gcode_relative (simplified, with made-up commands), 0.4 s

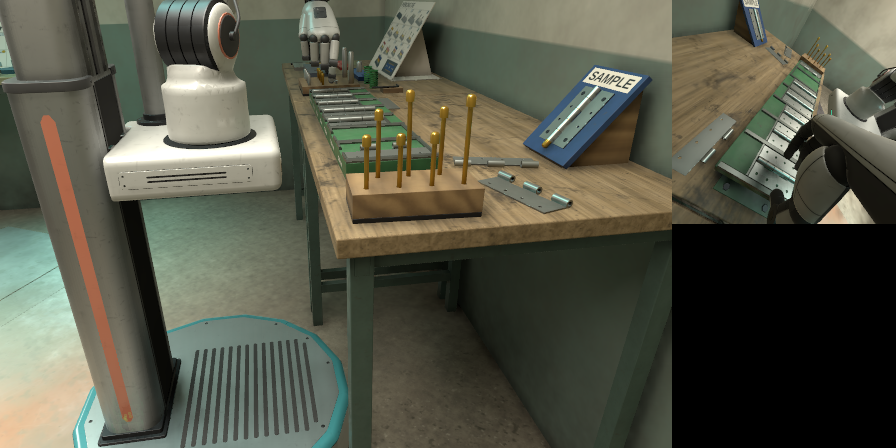R 369 509 909, 4 14 -99, -4 -99 -14, 37, tips 20 27 165, 21 108 169, 9 62 105, -14 57 93, -30 56 84. Base. Camera 165 -906 1118, 13 89 -43, 99 -16 -2

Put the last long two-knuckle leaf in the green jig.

G91 G1 X34.7 Y-4.2 Z6.1 A-2.5 B-0.3 C0.5 S67.3
M100 (thumb) 3.3 -17.7 5.1
M100 (index) -0.2 14.4 0.5
